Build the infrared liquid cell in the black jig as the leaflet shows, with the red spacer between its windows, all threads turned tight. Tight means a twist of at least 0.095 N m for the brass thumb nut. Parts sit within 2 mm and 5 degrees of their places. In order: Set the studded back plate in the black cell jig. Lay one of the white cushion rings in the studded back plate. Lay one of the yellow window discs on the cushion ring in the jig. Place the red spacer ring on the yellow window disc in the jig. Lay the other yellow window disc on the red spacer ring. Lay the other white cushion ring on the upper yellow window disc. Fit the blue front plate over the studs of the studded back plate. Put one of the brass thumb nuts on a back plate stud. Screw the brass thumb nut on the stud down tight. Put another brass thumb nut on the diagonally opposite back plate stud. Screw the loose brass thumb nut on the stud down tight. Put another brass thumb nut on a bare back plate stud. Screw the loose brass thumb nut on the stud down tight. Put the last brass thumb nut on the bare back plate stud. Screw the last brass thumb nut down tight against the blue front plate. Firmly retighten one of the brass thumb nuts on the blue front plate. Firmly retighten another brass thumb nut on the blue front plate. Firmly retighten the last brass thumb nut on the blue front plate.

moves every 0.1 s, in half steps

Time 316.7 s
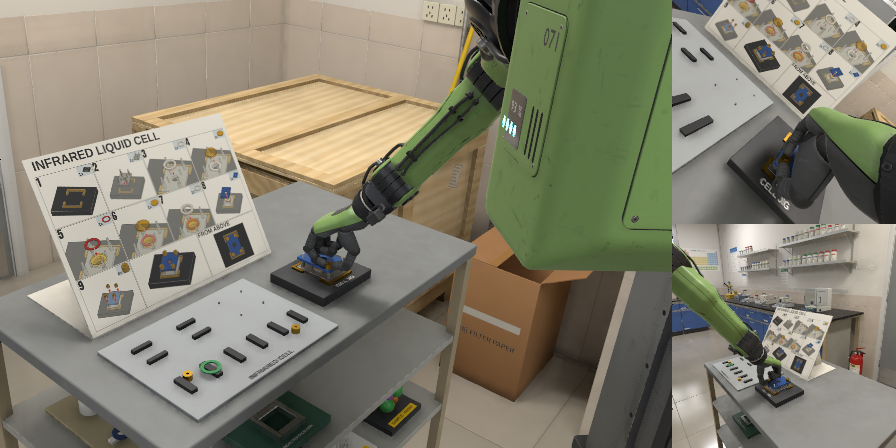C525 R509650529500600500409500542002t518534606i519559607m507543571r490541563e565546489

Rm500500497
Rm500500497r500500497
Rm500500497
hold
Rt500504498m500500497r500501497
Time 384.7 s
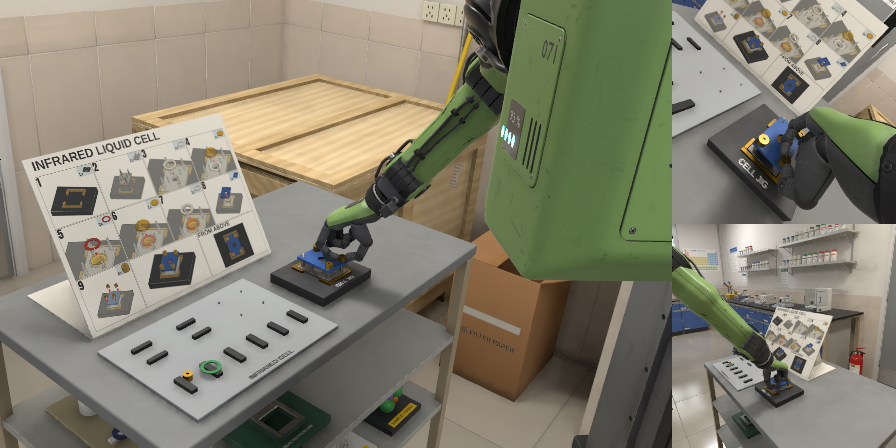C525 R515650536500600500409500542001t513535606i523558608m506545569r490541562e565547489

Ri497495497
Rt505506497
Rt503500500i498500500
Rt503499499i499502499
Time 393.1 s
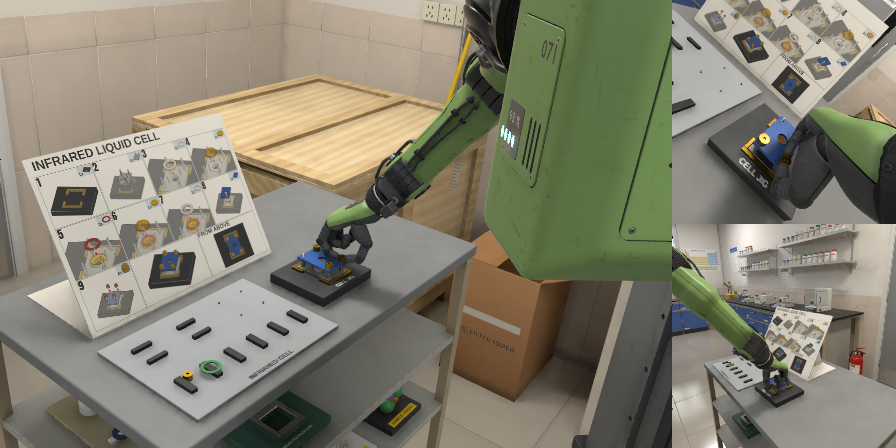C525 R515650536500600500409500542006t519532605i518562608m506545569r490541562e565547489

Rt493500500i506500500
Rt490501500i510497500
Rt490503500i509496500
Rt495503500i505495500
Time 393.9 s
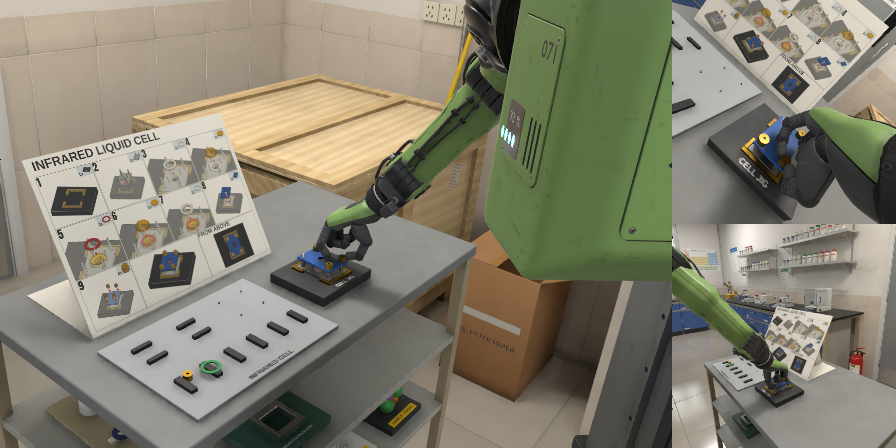C525 R515650536500600500409500542000t509537606i527555608m506545569r490541562e565547489

Rt505504498i496496497
Rt506504498i496496497
Rt507504497
Rt507504497i496496497
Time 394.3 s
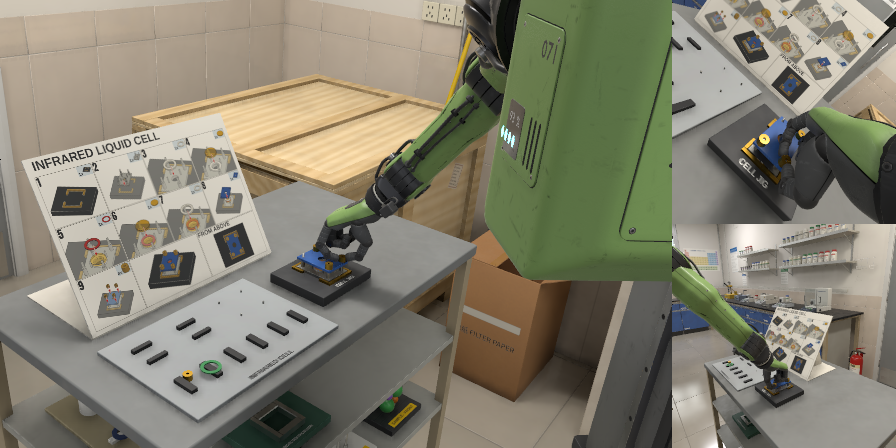C525 R515650536500600500409500542001t512535607i524557609m506545569r490541562e565547489

Rt506505497i496495497
Rt506505497i496495497
hold
Rt503500499i499500499
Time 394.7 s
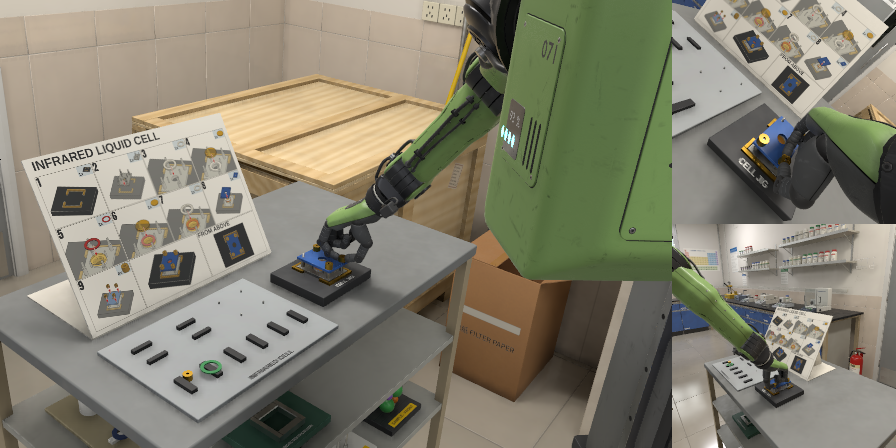C525 R515650536500600500409500542002t517534606i519559608m506545569r490541562e565547489

Rt502499499i500502499
Rt501498499i499504499
Rt500498500i501503500
Rt495499500i504502500
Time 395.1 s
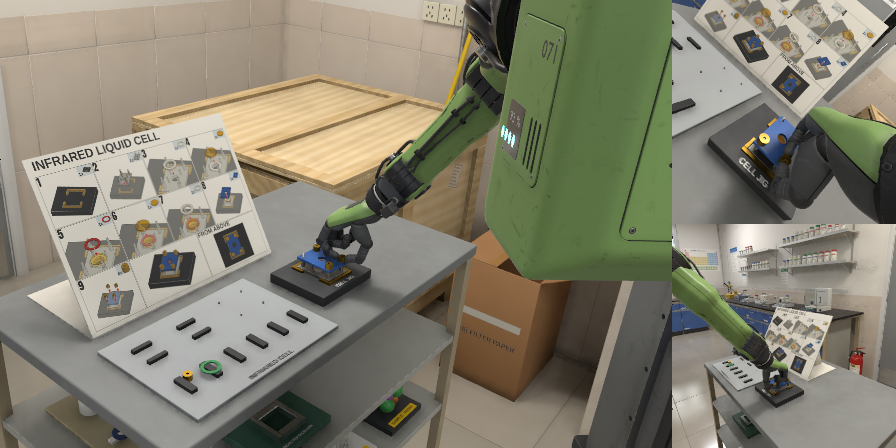C525 R515650536500600500409500542006t519532605i518562608m506545569r490541562e565547489

Rt491500500i509499500
Rt489502500i510497500
Rt492503500i506496500
Rt498505500i501494499
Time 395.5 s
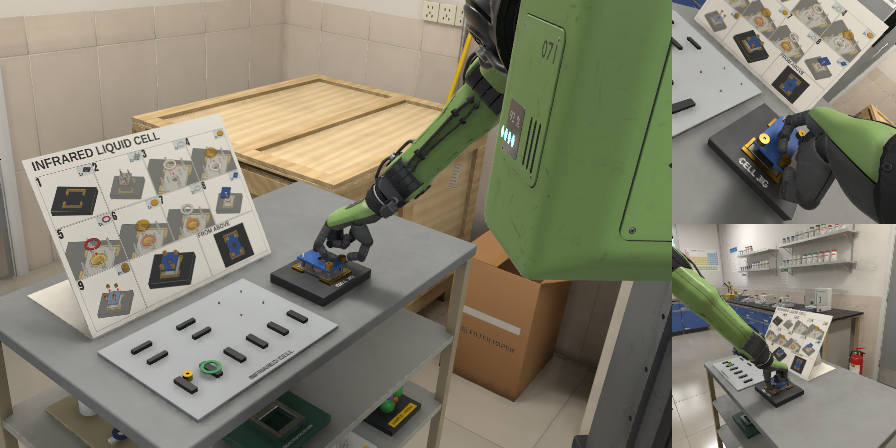C525 R515650536500600500409500542004t508534606i529560608m506545569r490541562e565547489

Rt503507499i496492498
Rt506508498i495492497
Rt505505499i496495499
Rt506504498
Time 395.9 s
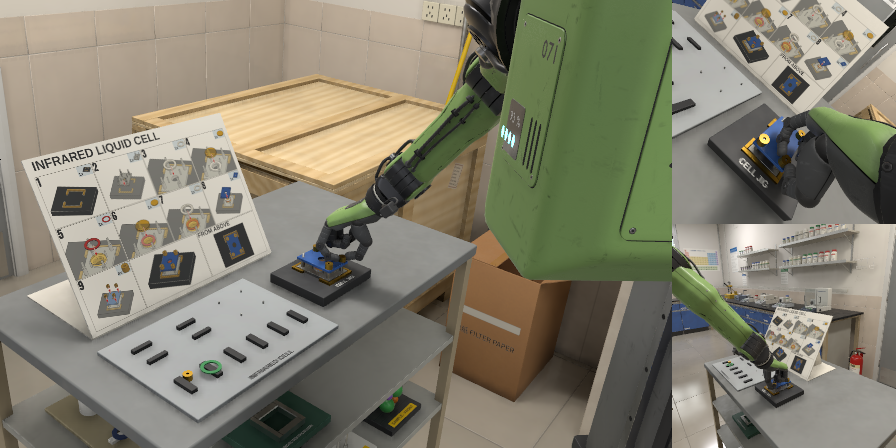C525 R515650536500600500409500542000t509537606i526556608m506545569r490541562e565547489

hold
Rt506504497i496496497
Rt507504497
Rt507504497i495496497
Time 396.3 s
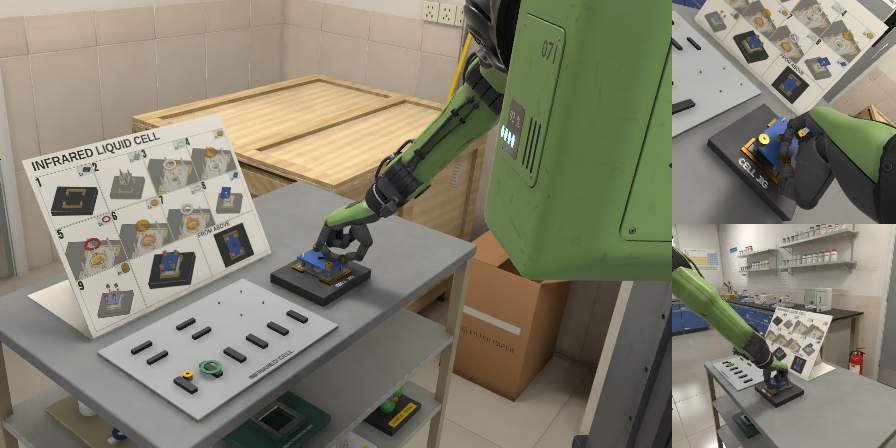C525 R515650536500600500409500542001t513535606i523558609m506545569r490541562e565547489

Rt506505497
Rt506505497i497494497
Ri499494497
Rt503499499i499501499
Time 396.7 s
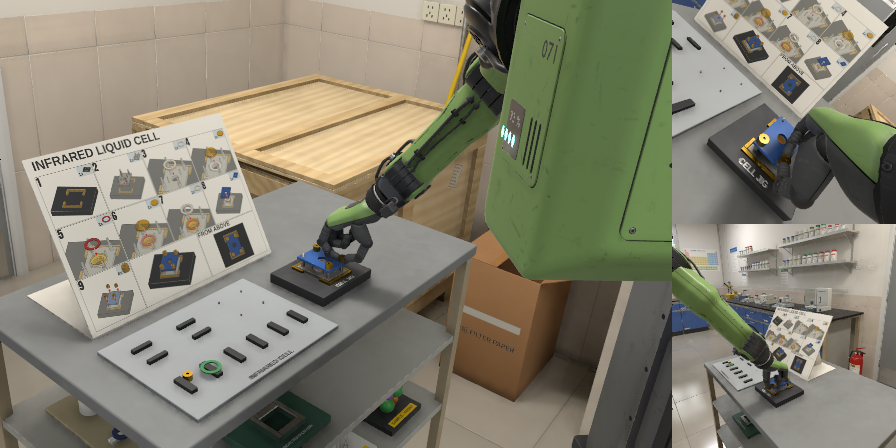C525 R515650536500600500409500542003t518534606i519559608m506545569r490541562e565547489

Rt501498499i499504499
Rt501498500
Rt497499500i503503500
Rt492500500i507500500
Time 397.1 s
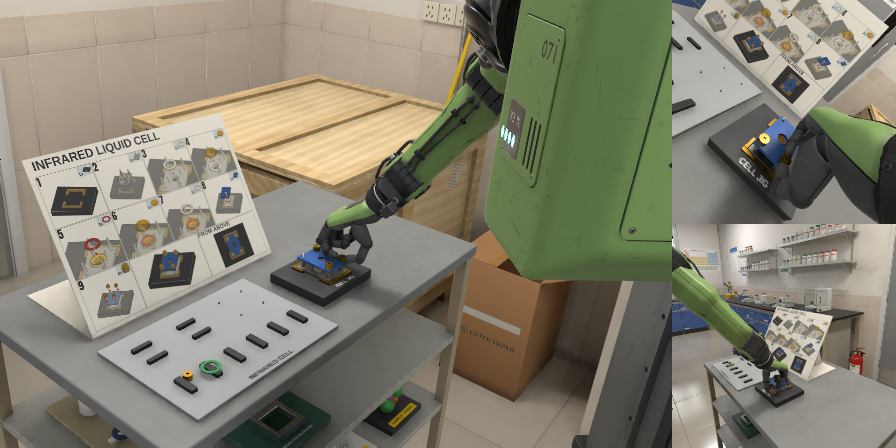C525 R515650536500600500409500542007t519532606i518563608m506545569r490541562e565547489

Rt489501500i510497500
Rt490502500i508496500
Rt496504500i503495500
Rt501506499i498494499
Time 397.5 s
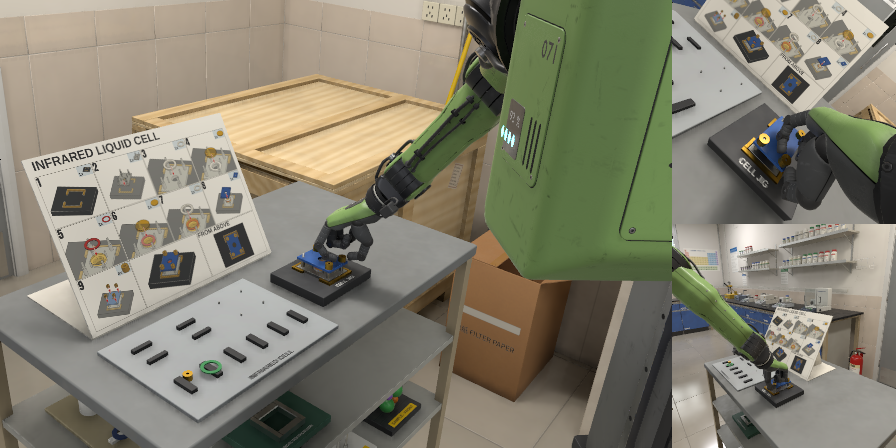C525 R515650536500600500409500542003t507534606i529559608m506545569r490541562e565547489

Rt505508499i495492498
Rt506505499
hold
Rt506504498
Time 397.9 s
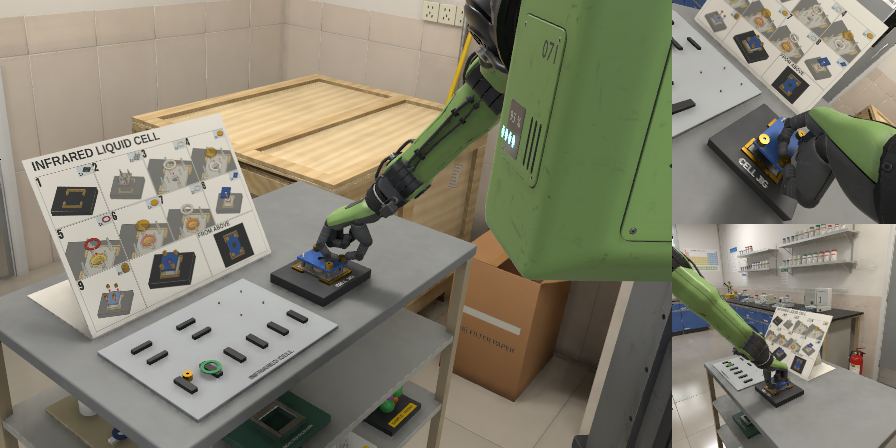C525 R515650536500600500409500542000t510537606i526556608m506545569r490541562e565547489

Rt506504498i496496497
Rt507504497
Rt507504497i495496497
Rt506505497
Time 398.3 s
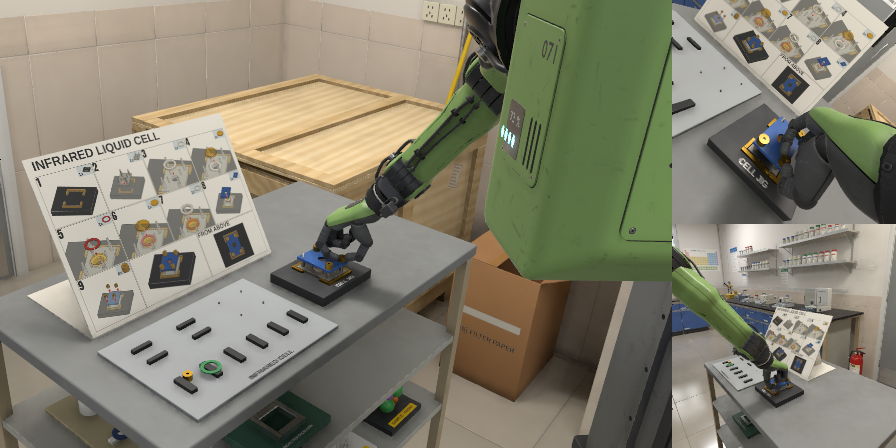C525 R515650536500600500409500542001t514535606i523558609m506545569r490541562e565547489

Rt506505497i497495497
hold
Rt503499499i498500499
Rt502498499i499503499
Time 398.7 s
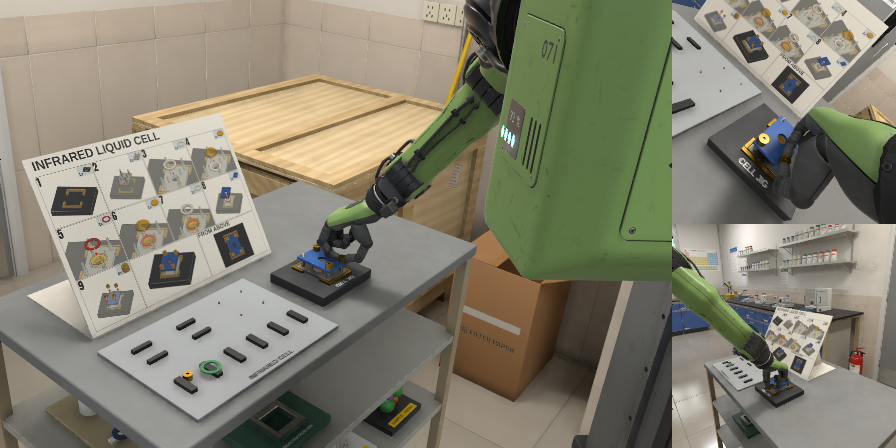C525 R515650536500600500409500542003t518534606i519559608m506545569r490541562e565547489

Rt502497500i499504500
Rt499498500i501503500
Rt494500500i505501500
Rt490501500i509498500
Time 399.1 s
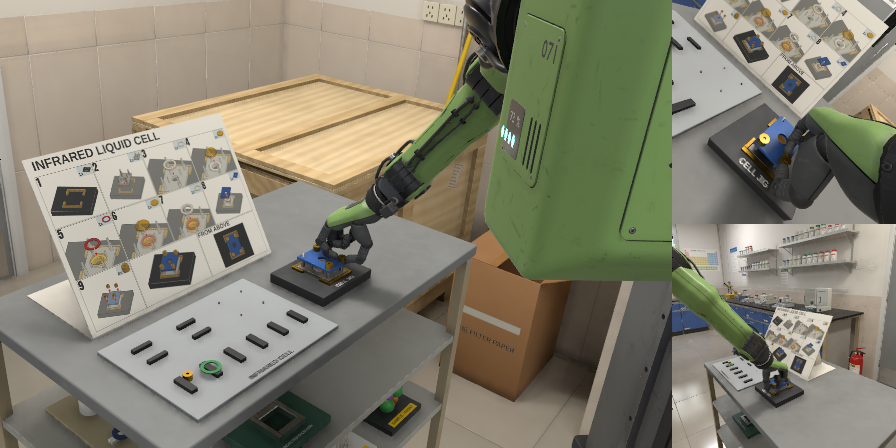C525 R515650536500600500409500542007t517532606i520563608m506545569r490541562e565547489

Rt489503500i509496500
Rt493503500i505496500
Rt499505500i500494499
Rt504507499i496493498
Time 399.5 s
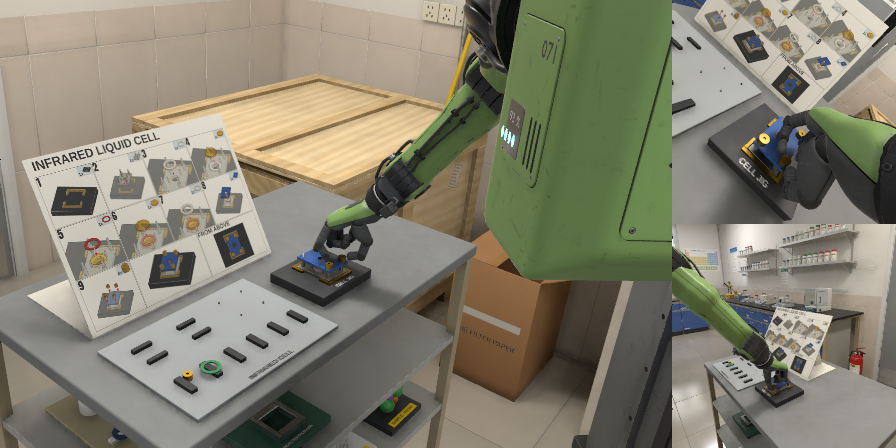C525 R515650536500600500409500542001t507535606i528558608m506545569r490541562e565547489

Rt506508498i496492497
Rt506504499i497495498
hold
Rt506503498i496496497
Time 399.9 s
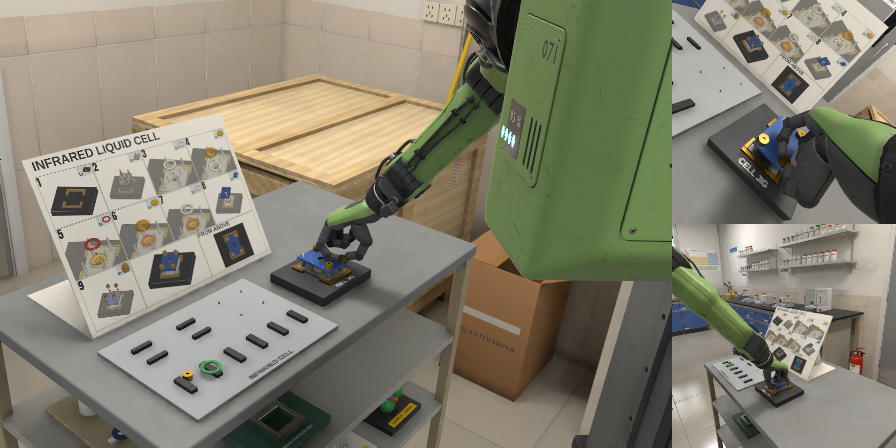C525 R515650536500600500409500542000t510537606i527556608m506545569r490541562e565547489

Rt506504497i495496497
Rt507504497i495496497
Rt507505497i496495497
Rt506505497i496495497
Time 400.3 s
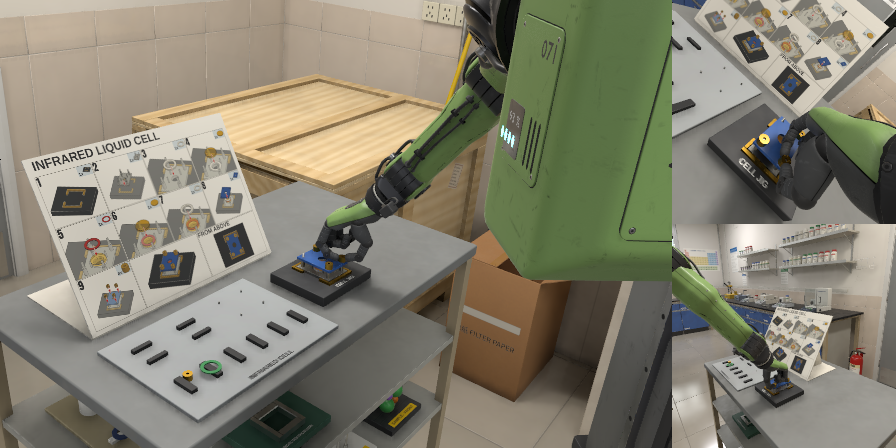C525 R515650536500600500409500542002t515535606i522558609m506545569r490541562e565547489

Rt505506497
Rt504506497
Rt502499499i500501499
Rt502498499i500504499
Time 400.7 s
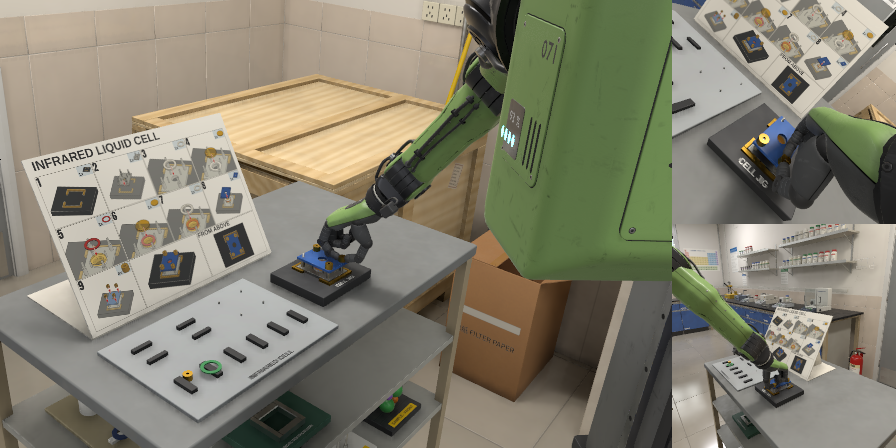C525 R515650536500600500409500542003t518534606i518559608m506545569r490541562e565547489

Rt500498500i500505500
Rt496499500i503503500
Rt492500500i508499500
Rt489502500i510496500
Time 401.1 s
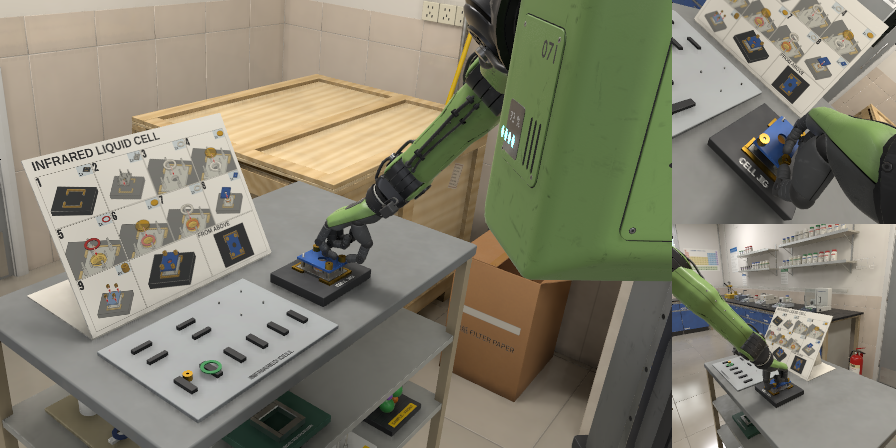C525 R515650536500600500409500542007t515532606i522563608m506545569r490541562e565547489

Ri507495500
Rt497504500i502495500
Rt502506499i497493498
Rt505508498i495492497
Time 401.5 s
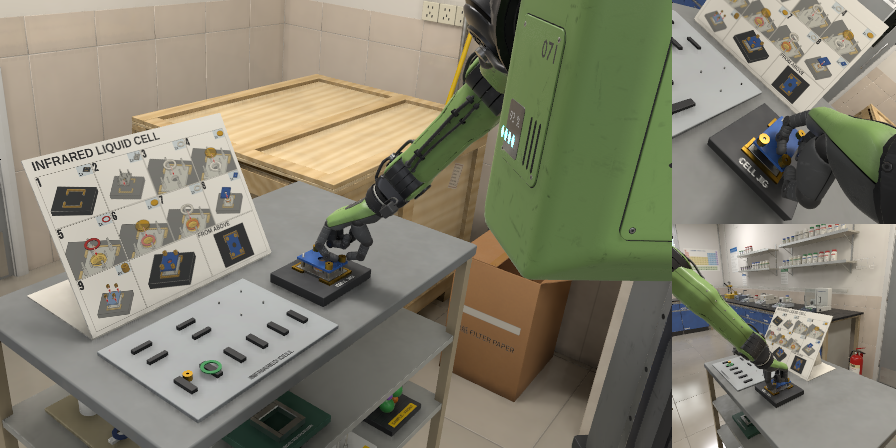C525 R515650536500600500409500542000t508536606i527557608m506545569r490541562e565547489

Rt505505499
Rt505504499i497495498
Rt506504498i497496497
Rt506504497i496496497
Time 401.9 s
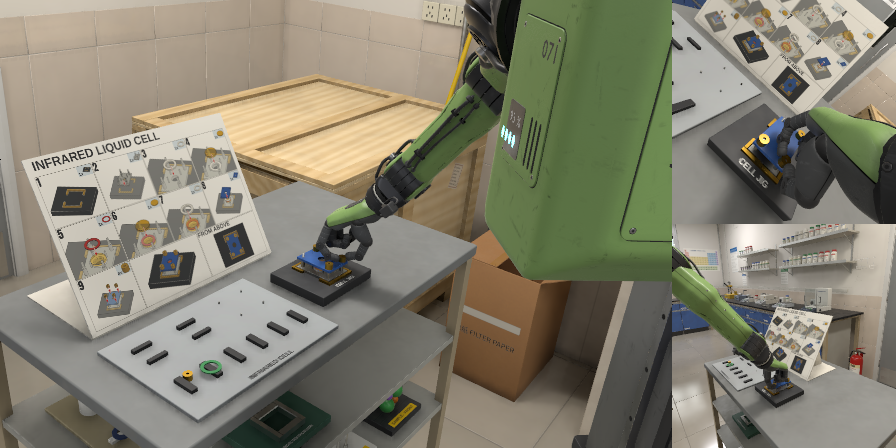C525 R515650536500600500409500542000t510536606i526556608m506545569r490541562e565547489

Rt507504497
Rt507504497i496496497
Rt507505497i496495497
Ri496495497
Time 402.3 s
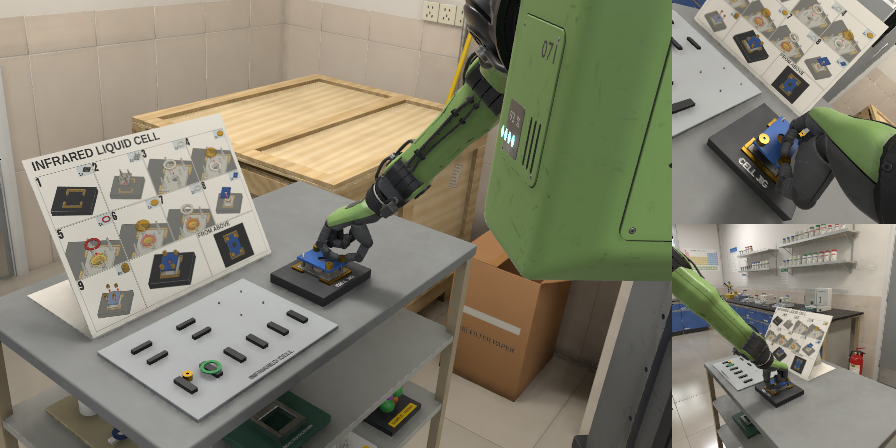C525 R515650536500600500409500542002t515535606i522559608m506545569r490541562e565547489

Rt505506497
Rt502505497i499495497
Rt502502499i500499499
Rt502498499i500503499
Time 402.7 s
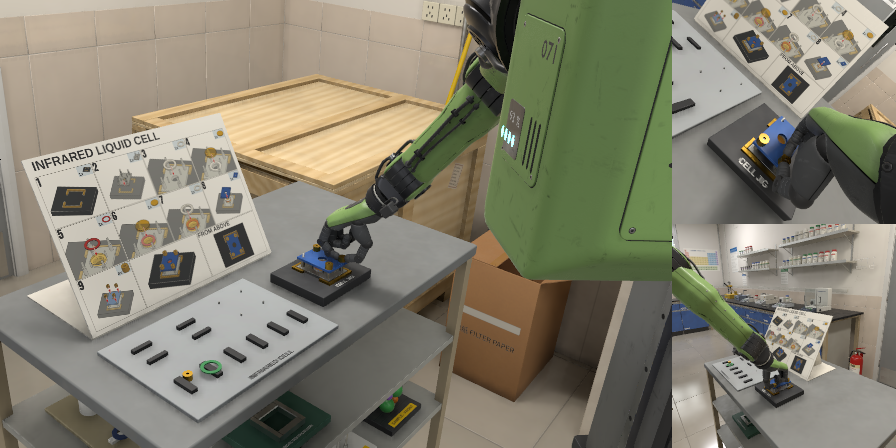C525 R515650536500600500409500542003t518534606i518559608m506545569r490541562e565547489

Rt502497500i500504500
Rt501498500
Rt499499500
Ri501501500
hold
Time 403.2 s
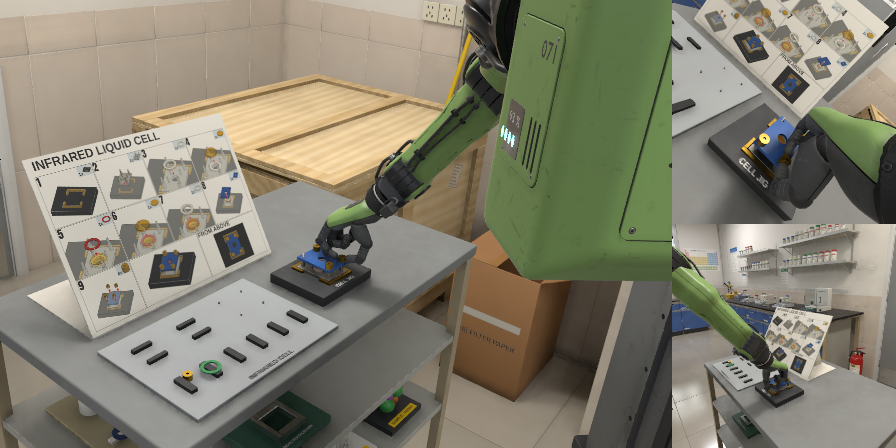C525 R515650536500600500409500542007t519532605i519563608m506545569r490541562e565547489

Ri499500500m500500501
Rt499498501i499501500m500499504r500499503
Ri499501500m500499505r500499504
Rt499504501i500496500
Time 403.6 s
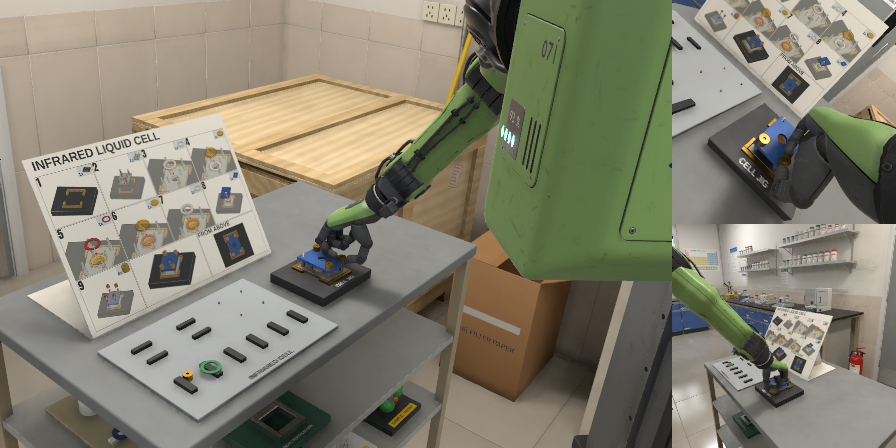C525 R515650536500600500409500542009t518530606i518564608m506544574r490540565e565547489

Ri500495500
hold
Rt500499500i501495500
Rt500499499i500498499m500500499
Rt501502498i501496498m500500497r500500497
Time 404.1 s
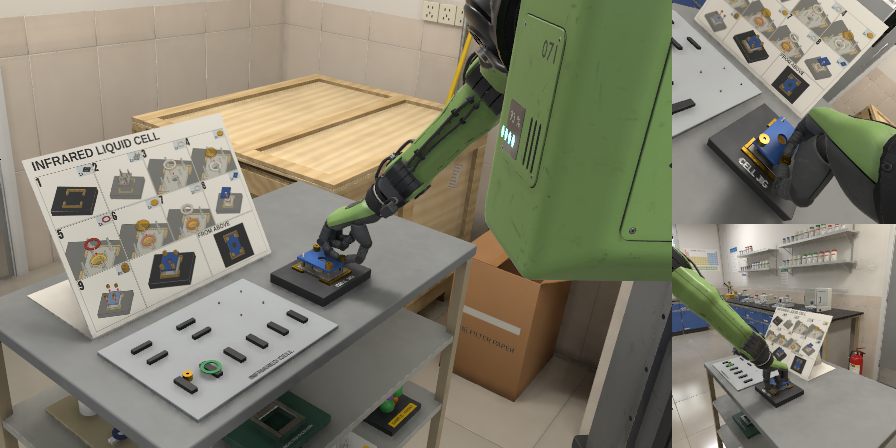C525 R515650536500600500409500542004t518532607i518559609m506544574r490540566e565547489

Rt501504497i501496497
Rt500505498i501495498m500500497r500500497
Rm500500497r500500497
Rm500500497
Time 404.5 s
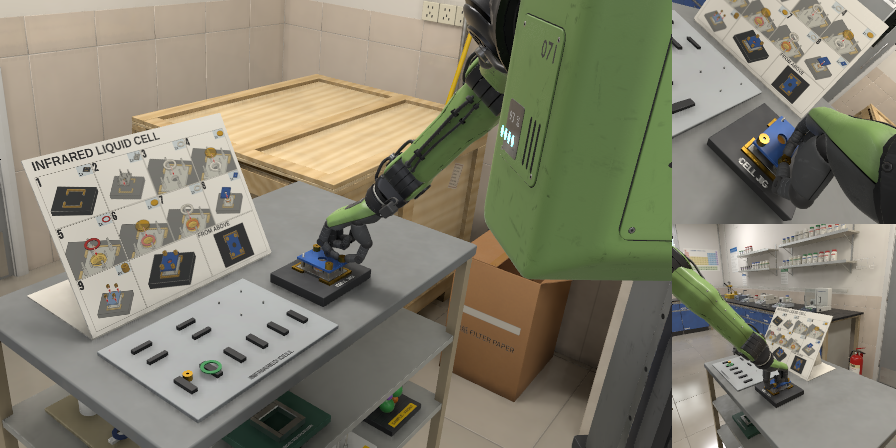C525 R515650536500600500409500542003t518534606i518559608m506544570r490540562e565547489

Rm500500497r500500497
Rm500500497r500500497
Rm500500497
Rm500500497r500501497
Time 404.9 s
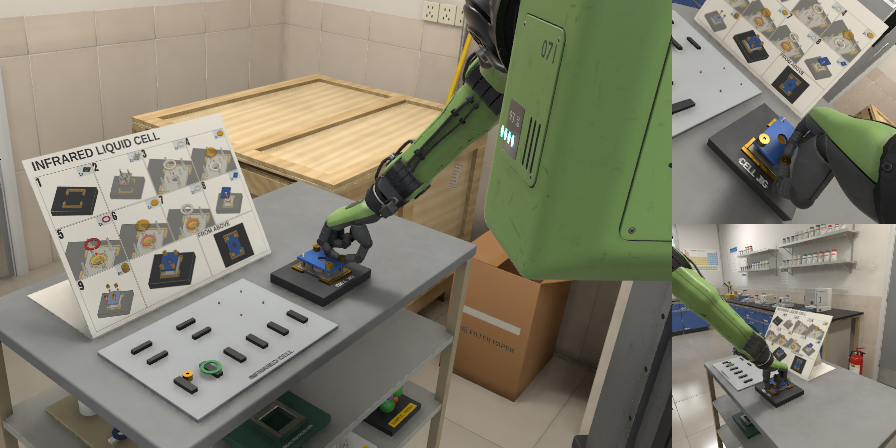C525 R515650536500600500409500542002t518534606i518559608m507544567r490540559e565547489

hold
Rm500501498
Ri501495497m500501498r500501499
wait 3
Rt500503499i500499499m500500501r500500501
Rt500498500i500504500m500500502r500499502
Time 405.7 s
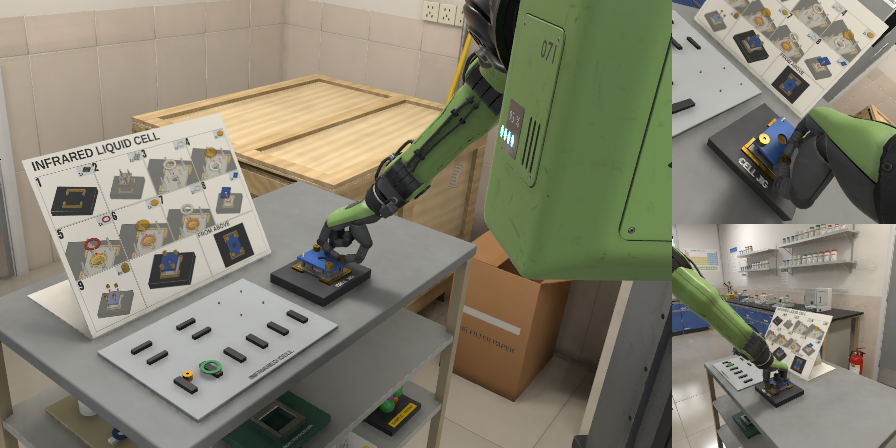C525 R515650536500600500409500542003t518534606i518559608m507545563r490542556e565547489

Rt499498500i501505500m500500503r500499503
Rt496498500i505503500m500500503
Rt492500500i508499500m500500503r500500502
Rt490502500i509496500r500500502
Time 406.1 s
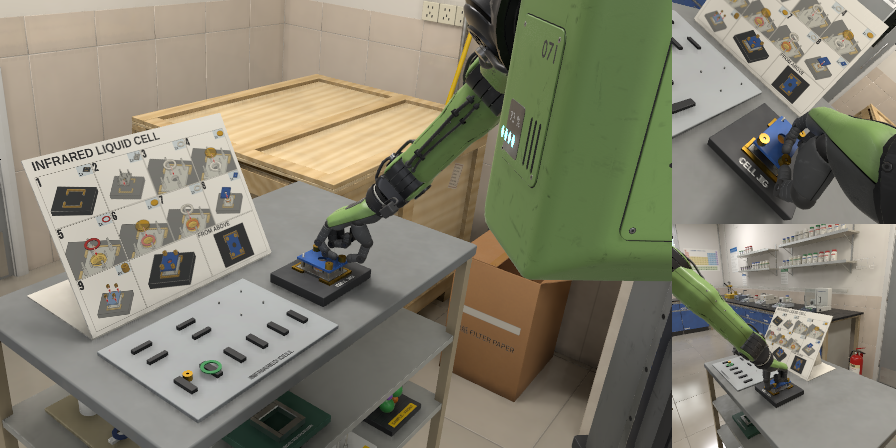C525 R515650536500600500409500542007t514532606i523563608m507545567r490541559e565547489

Rt493503500i506495500m500500502
Rt498504499i501495499
Rt503506499i497493498r500500501
Rt505508498i495493497m500500501
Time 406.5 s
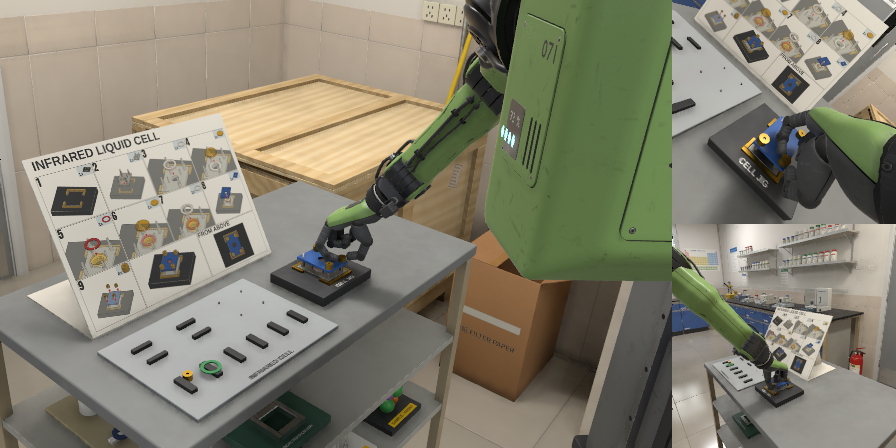C525 R515650536500600500409500542000t508536605i527556607m507545569r490541561e565547489

Rt505505499i496495498
Rt505504499r500500501
Rt506504499i497496498
Rt506504498i496496498
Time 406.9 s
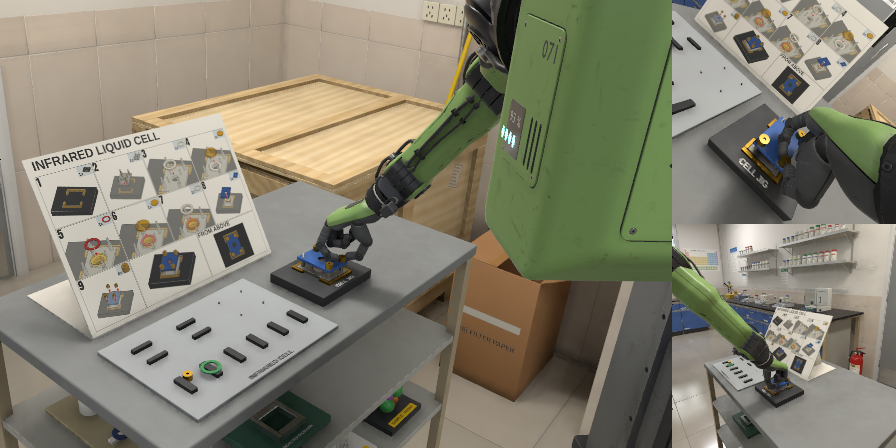C525 R515650536500600500409500542000t510537606i526557608m506545569r490541562e565547489

R500502500t507504497i496496497
Rt507504497i496495497m500500501
Rt506505497i496495497
Rt506506497
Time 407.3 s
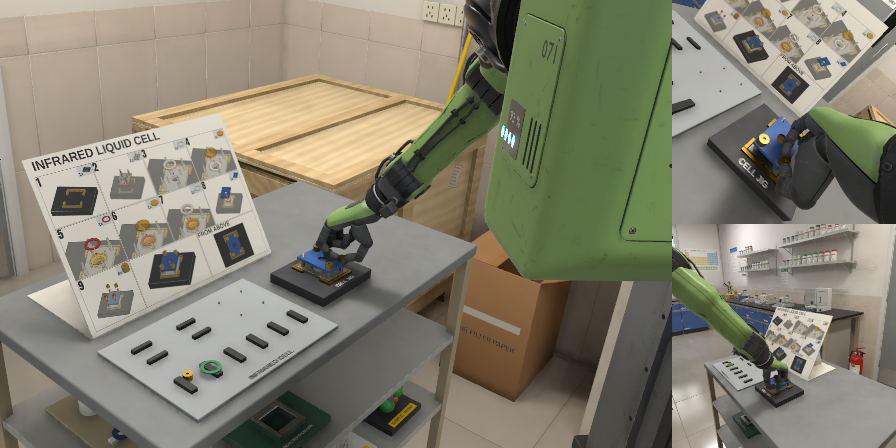C525 R515650536500600500409500542002t515534606i521558608m506545570r490541562e565548489

Rt505506497
Rt502499500i499501500
Rt502498500i500504500
Rt501497500i500505500
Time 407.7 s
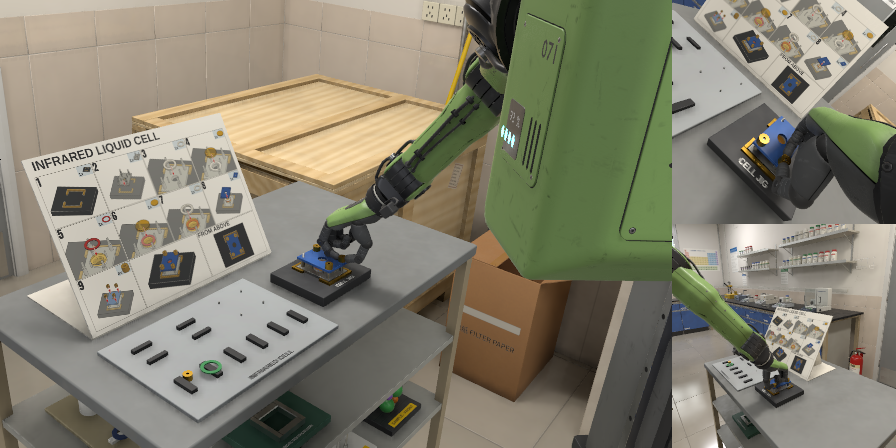C525 R515650536500600500409500542004t518533606i518560608m507545570r490541562e565548489

Rt498498499i502503499
Rt492500500i506500500
Rt489502500i509497500
Rt490503500i509496500
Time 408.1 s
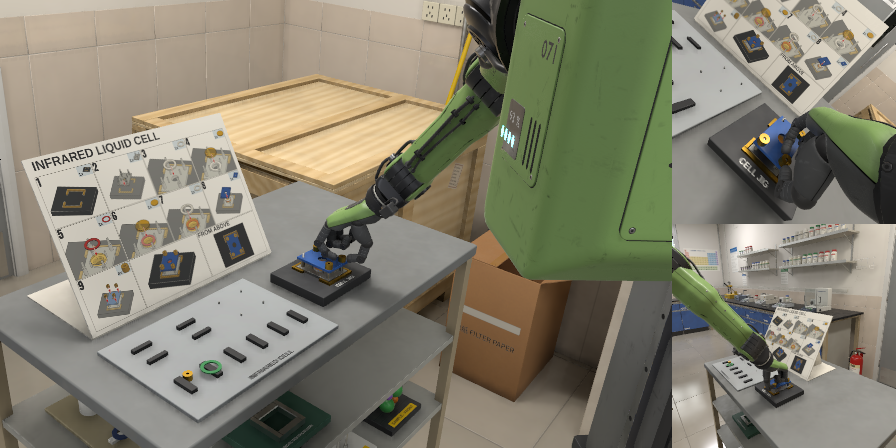C525 R515650536500600500409500542006t512532606i524562608m507545570r490541562e565548489

Rt495504500i504495500
Rt501506499i499494499
Rt505508499i495492498
Rt506506499
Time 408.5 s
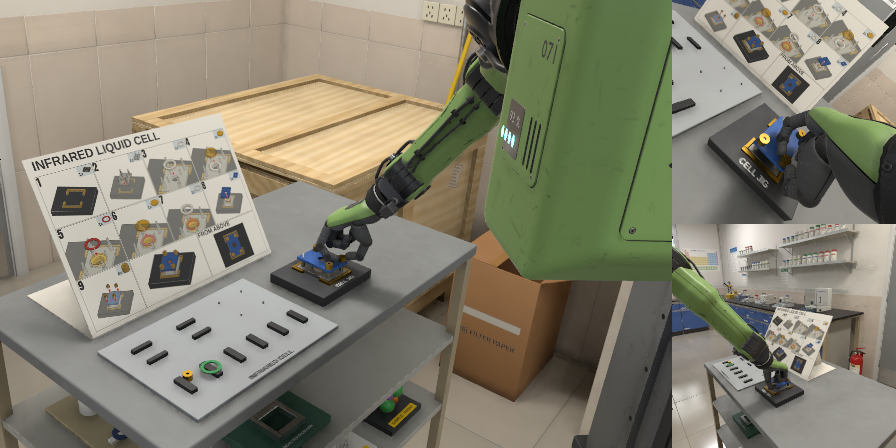C525 R515650536500600500409500542000t509537606i527556608m507545570r490541562e565548489

hold
Rt506504498i497496497
Rt506503497i496496497
Rt507503497i496496497
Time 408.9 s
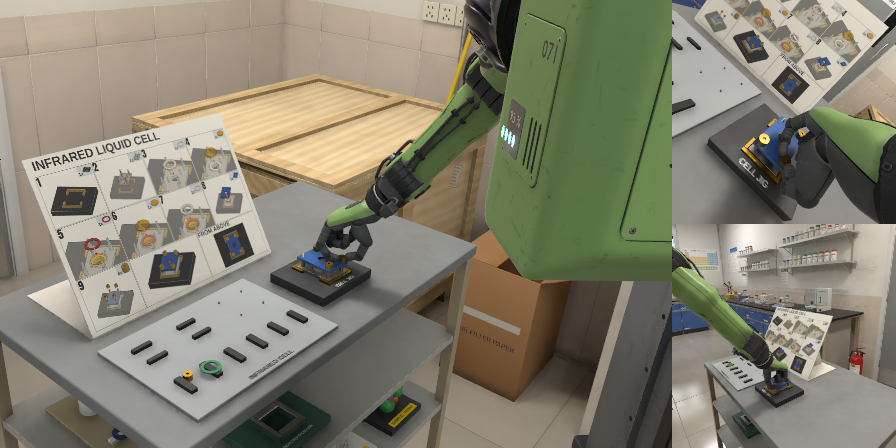C525 R515650536500600500409500542000t511536607i525557609m507545570r490541562e565547489

Rt507504497i496495497
Rt506505497i496495497
Rt506505497
hold
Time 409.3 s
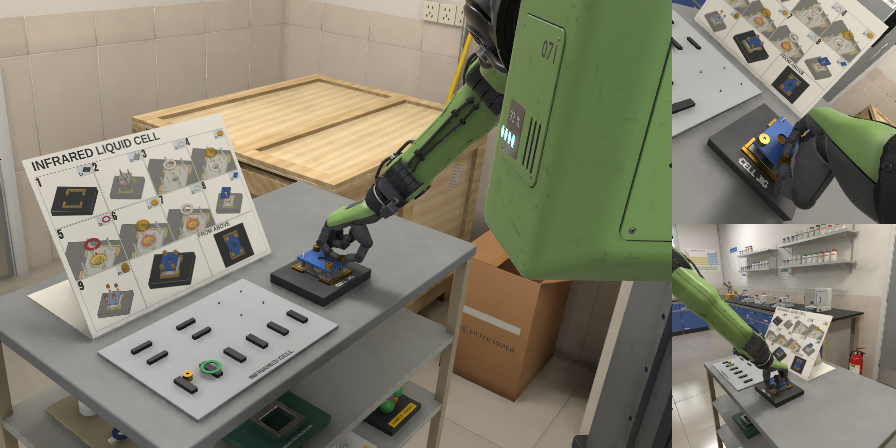C525 R515650536500600500409500542002t516534606i519559609m507545570r490541562e565548489

Rt502499500i499500500
Rt502499500i499503500
Rt502498499i499505499
Rt500498499i501504499
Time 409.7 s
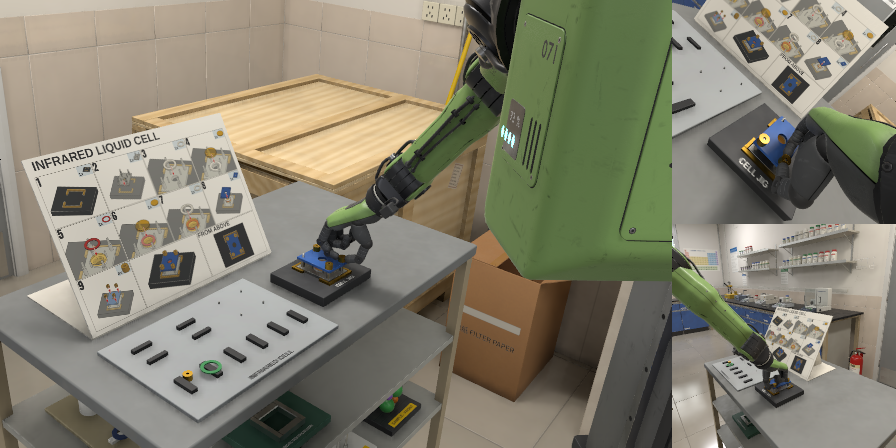C525 R515650536500600500409500542005t519533606i518561608m507545570r490541562e565548489

Rt495499500i505502500
Rt490501500i509498500
Rt489502500i510496500
Rt493503500i506495500
